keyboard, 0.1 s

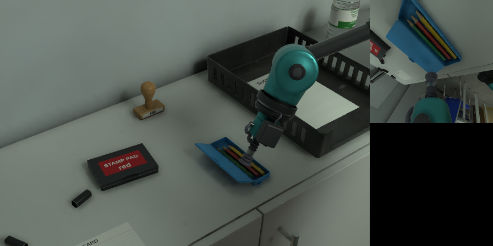R 109 617 701, -40 87 -29, 90 43 3, 40. Camera 667, 1 60 80, 100 -1 0

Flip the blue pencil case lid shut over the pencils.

-
